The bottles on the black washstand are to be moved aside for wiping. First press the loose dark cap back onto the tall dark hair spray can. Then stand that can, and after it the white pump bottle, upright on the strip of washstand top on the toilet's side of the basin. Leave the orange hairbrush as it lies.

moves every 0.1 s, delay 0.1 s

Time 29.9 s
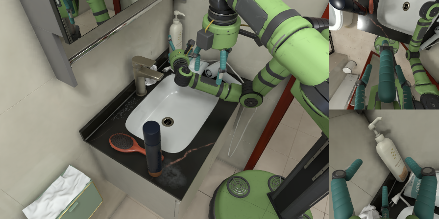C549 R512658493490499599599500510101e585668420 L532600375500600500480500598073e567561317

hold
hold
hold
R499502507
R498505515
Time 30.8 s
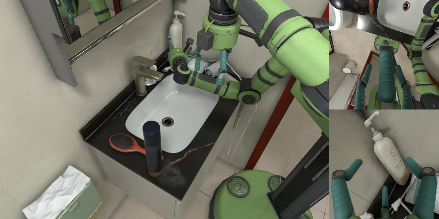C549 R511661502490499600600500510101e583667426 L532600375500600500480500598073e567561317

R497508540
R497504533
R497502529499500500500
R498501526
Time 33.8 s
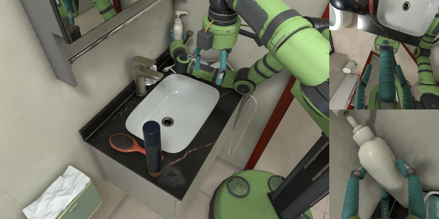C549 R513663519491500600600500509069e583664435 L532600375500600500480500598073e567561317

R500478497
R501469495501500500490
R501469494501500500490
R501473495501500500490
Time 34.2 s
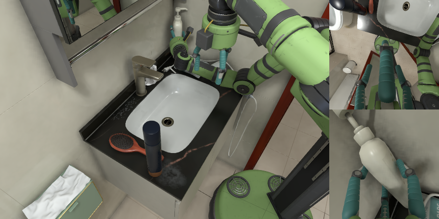C549 R513656518490500600600500510066e582664434 L532600375500600500480500598073e567561317

R501483497
hold
hold
hold
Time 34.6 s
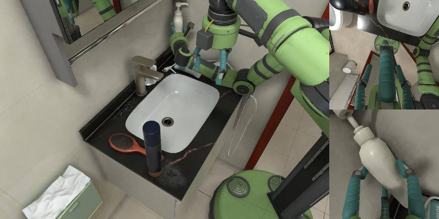C549 R513652518490500600600500510065e582664434 L532600376500600500480500598073e567561317

hold
hold
R500498499
R500498499
hold
hold
R501498499
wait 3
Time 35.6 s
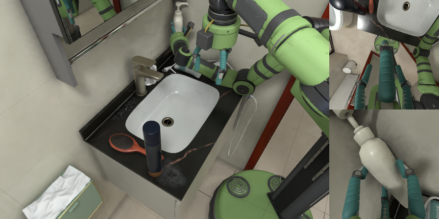C549 R513652518490500600600500510065e582664433 L532600375500600500480500598073e567561317

R501497492
R502494482
R503490464e507508482
R505486449e509510475
R506484436500498500500e513512468
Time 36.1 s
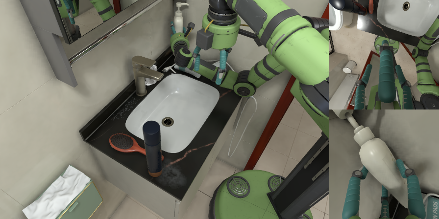C549 R513650512490500599599500510065e583666429 L532600376500600500480500598073e567561317

R506484430500495500500e517512465
R504486429501490500500
R503488431501485500500
R501491433501479500500
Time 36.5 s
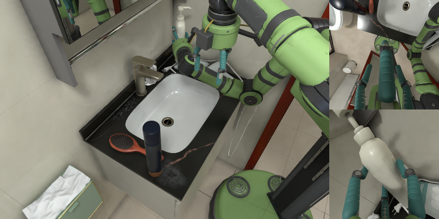C549 R515646491484500599599500516065e590670419 L532600375500600500480500598073e567561317

R499493434500476500500
R498494434500474500500e546507487
R498494434500473500500
R498495433501472500500
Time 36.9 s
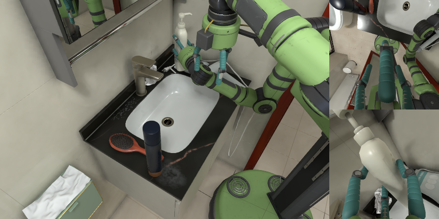C549 R515644471460501592592500540065e603672413 L532600375500600500480500598073e566561317

R498495433501472500500
R498496433501472500500
R497496433500472500500
R495497433500472500500
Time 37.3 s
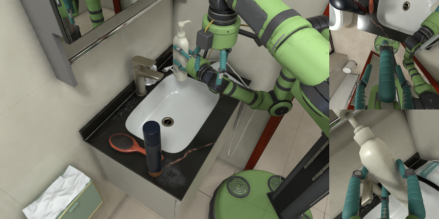C549 R514643451436500577577499564065e615672412 L532600375500600500480500598073e566561317

R492498432500472500500e523498510
R489500432500472501500
R486501432500472501500
R485503433500472500500
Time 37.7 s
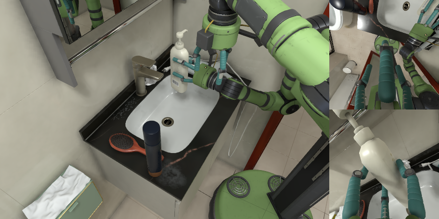C549 R512642431417500556556500583065e621672415 L532600375500600500480500598073e566561317

R485503432500471500500
R485503432500471500500
R486503432500472500500
R490503432500472500500
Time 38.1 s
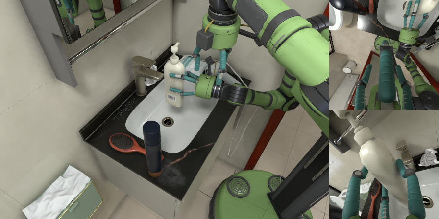C549 R507643411404500529529500596065e620671419 L532600375500600500480500598073e567561317

R496503431501472500500
R507504430501472500500
R517504429500472501500
R525504429500472501500
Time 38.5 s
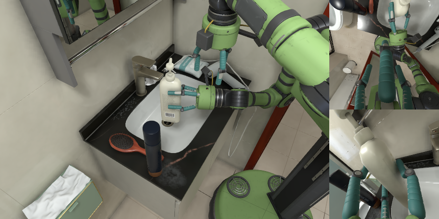C549 R506645390400501501501500600065e618671425 L532600375500600500480500598073e567561317

R529504428500472500500
R531504429500472500500
R529504430500473500500
R520507436500477500500
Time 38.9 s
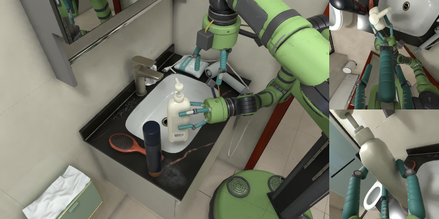C549 R514646368404500472472500596065e616670430 L532600375500600500480500598073e567561317

R507510444500481500500
R493517457
R482522468500493500500
R480528480
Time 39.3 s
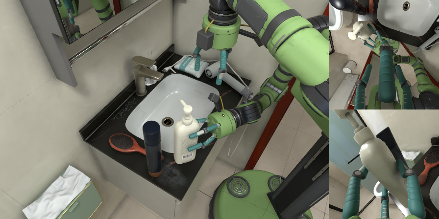C549 R516649352411500455455500589065e609671428 L532600375500600500480500598073e567561317

R484532488
R491532495500499500500
R496528498
R500520500
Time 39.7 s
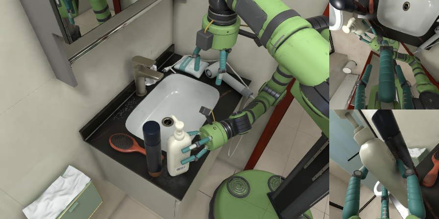C549 R511659347412500453453500588065e610672423 L532600375500600500480500598073e567561317

R500513500
hold
hold
hold
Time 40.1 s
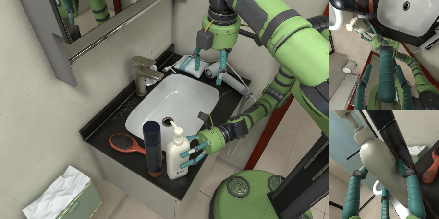C549 R511663347412500452452500588065e612672422 L532600375500600500480500598073e567561317

hold
R500502500
hold
R500502500500500500524
hold
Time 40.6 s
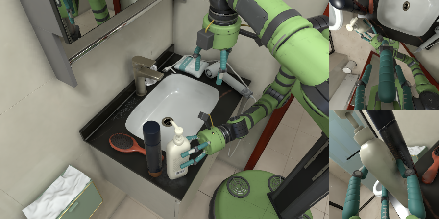C549 R511663348412500453453500588065e613672422 L532600375500600500480500598073e567561317

hold
hold
R501500501
R506499503
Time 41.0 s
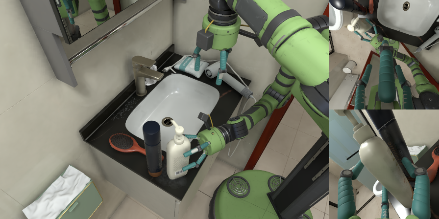C549 R511663348412500453453500588089e613672422 L532600375500600500480500598073e567561317

R514497508
R527494515
R539491520
R548490519500498500500
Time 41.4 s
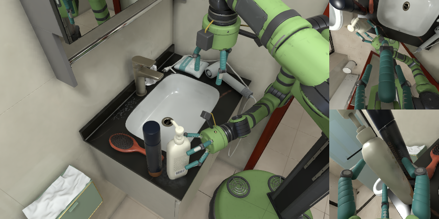C549 R516662350412500452452500588089e619671426 L532600375500600500480500598073e567561317

R550489512500495500500
R548491494500490500500
R544493475500484500500
R540495460500480500500
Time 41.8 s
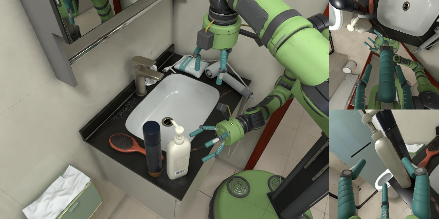C549 R531659353415500447447500585089e628667434 L532600375500600500480500598073e566561317

R536496454500479500500
R529498460500482500500
R522499469500486500500
R514500482500491500500
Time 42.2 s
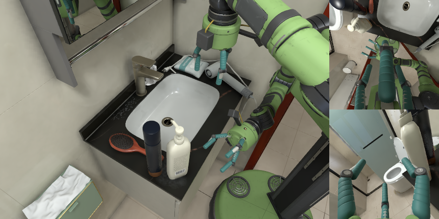C549 R541658340427500432432500573089e620667438 L532600375500600500480500598073e567561317

hold
R503500496
hold
hold
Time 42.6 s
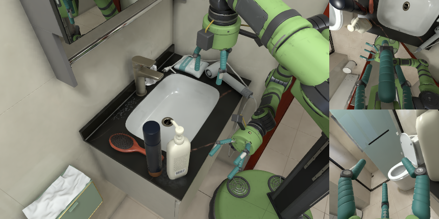C549 R544658337431500428428500569089e618667438 L532600375500600500480500598073e567561317

hold
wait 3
R499501501
hold
hold
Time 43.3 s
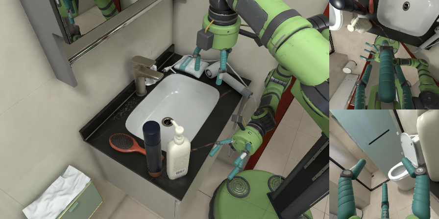C549 R544658337431500427427500569089e618667438 L532600375500600500480500598073e567561317

hold
R500500500
hold
hold
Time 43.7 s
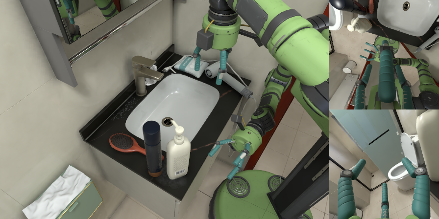C549 R544658337431500427427500569089e618667438 L532600375500600500480500598073e567561317

hold
hold
hold
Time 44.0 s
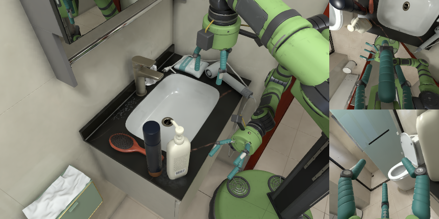C549 R544658337431500427427500569089e618667438 L532600375500600500480500598073e567561317

hold
hold
hold
hold
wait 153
done
